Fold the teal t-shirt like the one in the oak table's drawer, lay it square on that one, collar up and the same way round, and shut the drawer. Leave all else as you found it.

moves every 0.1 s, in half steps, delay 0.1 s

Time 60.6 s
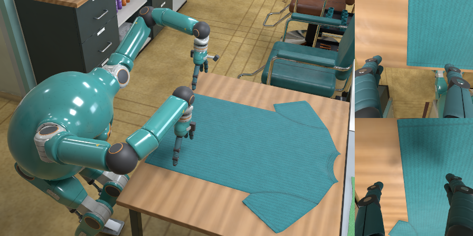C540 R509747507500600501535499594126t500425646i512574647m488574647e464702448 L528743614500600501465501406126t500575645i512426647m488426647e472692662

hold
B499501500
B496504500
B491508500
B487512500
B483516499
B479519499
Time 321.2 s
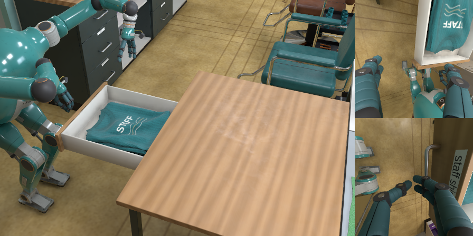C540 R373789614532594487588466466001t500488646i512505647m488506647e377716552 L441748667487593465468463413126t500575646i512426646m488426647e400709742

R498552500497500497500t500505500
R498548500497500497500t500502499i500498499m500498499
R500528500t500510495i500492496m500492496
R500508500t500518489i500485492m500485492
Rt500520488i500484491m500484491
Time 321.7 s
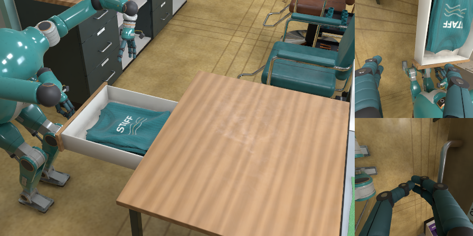C540 R373800614534593486587463467000t500494644i512502646m488502646e379725556 L441748667487593465468463413126t500575646i512426646m488426647e400708742

Rt500512493i500490495m500490495
R502500500t500505498i500496498m500496498
R511500495499500496500t500498501i500501501m500501501
R523500491499500494500t500498501i500502501m500501501
R526498490499500494500
R528498490499500494500
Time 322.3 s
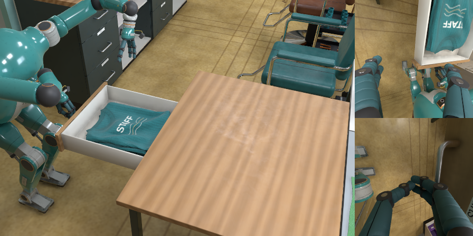C540 R376800613537592485586460467000t500494644i512502646m488502646e378724554 L441748667487593465468463413126t500575646i512426646m488426647e400708742

R530500489499500494500
R536500486499500494500
R545502482499502494500t500502499m500504501
R551502481499502494500 L504502499
R551502481499502494500
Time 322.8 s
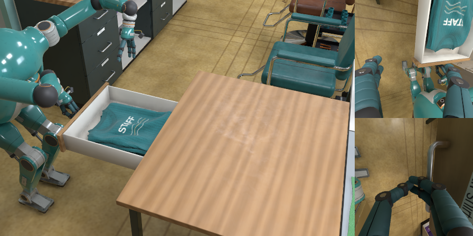C540 R382800611541590485584456468000t500491645i512498644m488498645e378723552 L441748667487593465468463413126t500575646i512426646m488426647e400708742

R551502481499502494500t500502499
R553500480497500495500
R553500480497502495500
R555500480499502494500i500506502m500506502
R556500477499502494500
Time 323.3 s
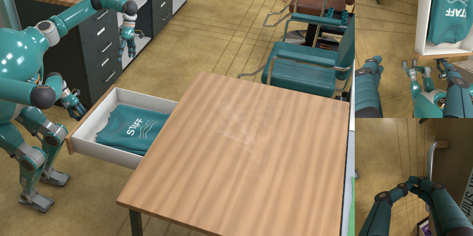C540 R392800607545587483582451469000t500491645i512497644m488497644e376722548 L441748667487593465468463413126t500575646i512426646m488426647e400708742

R556500477499500494500t500502499
R556498477497500495500
R556498477497502495500e495486489
R558498477498502492500m500507502 Le498496500
R560498476498502492500i500507502
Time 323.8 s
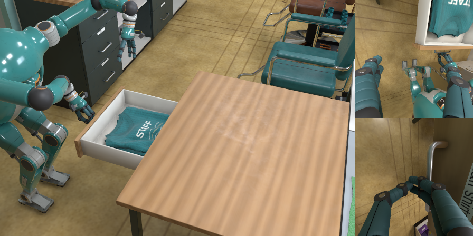C540 R404800602550584481579446470000t500490644i512497644m488497644e375720545 L441748667487593465468463413126t500575646i512426646m488426647e400708742

R560498476498502492500t500502499
R558498477499502494500
R558496477497500495500
R560496476496500493500
R560496476498502492500t500501499m500508502
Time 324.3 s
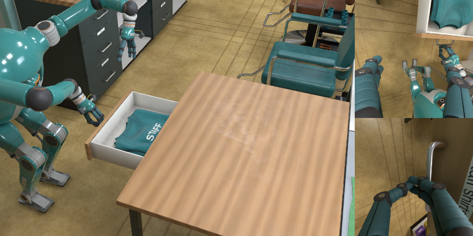C540 R415801598554581479576442471000t500490644i512497644m488497644e374720543 L441748667487593465468463413126t500575646i512426646m488426647e400708742

R560496476499502494500i500508502
R560496476499502494500
R560494476497500495500
R560494476497500495500
R560494476
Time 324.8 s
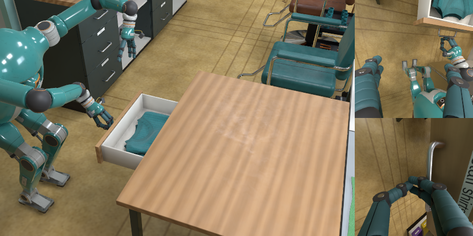C540 R427801594558578478573438472000t500490644i512497643m488497643e374721543 L441748667487593465468463413126t500575646i512426646m488426647e400708742

R561494478499502496500t500501500
R559494479499502494500m500509503
R559494479i500509503
R557492479499500496500
R557492479499500496500
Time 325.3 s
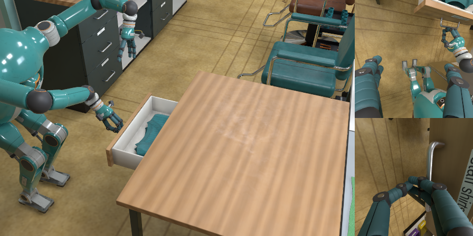C540 R440801589561576477571435472000t500489644i512497643m488497643e374723543 L441748667487593465468463413126t500575646i512426646m488426647e400708742

R557492479499500496500
R557492479499500494500
R555492480
R555492480497500497500
R553492480497502497500
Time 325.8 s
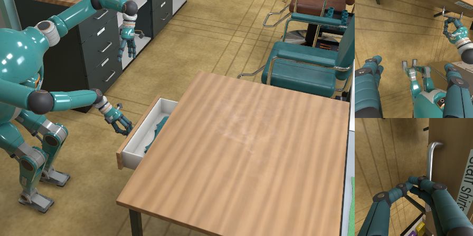C540 R451801585563574476569432473000t500489644i512497643m488497643e375725544 L441748667487593465468463413126t500575646i512426646m488426647e400708742

R551492481499502496500
R551492481499500496500
R551490481499500496500m500509503
R547490481499500496500
R546490484
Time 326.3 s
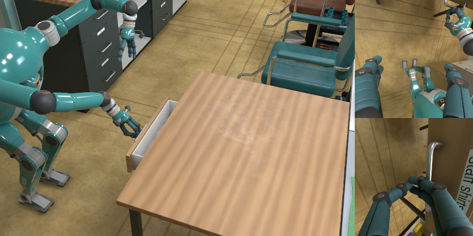C540 R461801581565572475567430474000t500489644i512497643m488497643e376727547 L441748667487593465468463413126t500575646i512426646m488426647e400708742

R546490484499500496500
R546490484t500501500
R542490485497500497500t500501500
R538490486t500501500
R528490490t500501500i500510504m500510504
